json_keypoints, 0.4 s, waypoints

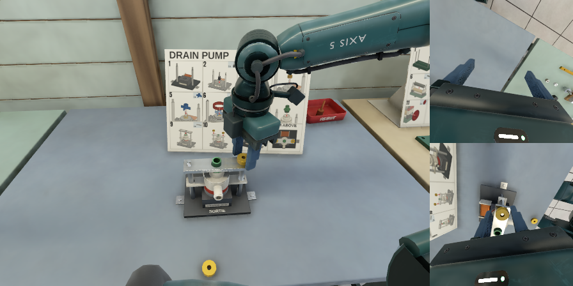R 395 -167 947, 0 0 -100, -98 -22 0, 39. L 402 348 1014, 0 0 -100, 0 100 0, 110. Base. Head -16 42. Camera 110 -23 1265, 72 -20 -67, -27 -96 0
{"right": {"points": [394.8, -167.0, 1066.6, 423.4, -160.2, 946.6, 366.1, -173.1, 946.6]}, "left": {"points": [401.5, 348.0, 1134.3, 401.5, 412.9, 1014.2, 401.6, 282.9, 1014.3]}, "base": [0.0, 0.0, 0.000], "head": [-0.274, 0.729]}

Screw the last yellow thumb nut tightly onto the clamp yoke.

{"right": {"points": [392.5, -163.7, 1083.1, 420.3, -157.3, 962.9, 363.1, -170.3, 963.4]}, "left": {"points": [401.2, 347.7, 1134.0, 401.2, 412.6, 1014.0, 401.3, 282.6, 1014.1]}, "base": [0.0, -0.1, 0.000], "head": [-0.269, 0.729]}
